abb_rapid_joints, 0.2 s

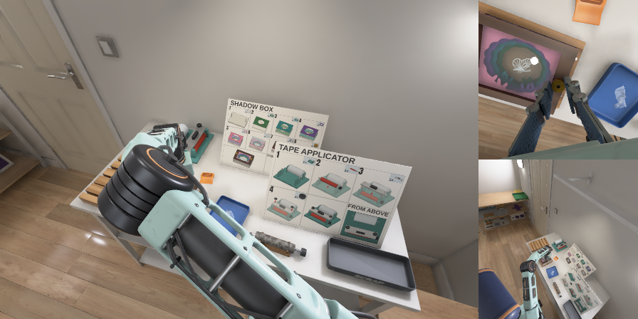R joints -77 65 -43 73 46 58 172, 398 491 91, 2 0 -100, 58 -82 1, 24. Torso joints 429. Base. Head 17 46. Camera -3 159 767, 67 21 -72, 30 -96 0
MoveAbsJ [-76.9,65.2,-42.6,73.2,45.7,57.8,172.5], vmax, fine, tool0;
g_MoveTo 24.1;
Set_torso [429.0];
Set_base [0.0,0.0,0.0];
Set_head [17.2,45.8];

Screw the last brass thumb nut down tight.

MoveAbsJ [-77.1,65.2,-42.6,73.4,45.8,57.7,173.0], vmax, fine, tool0;
g_MoveTo 12.1;
Set_base [0.0,-0.2,0.0];
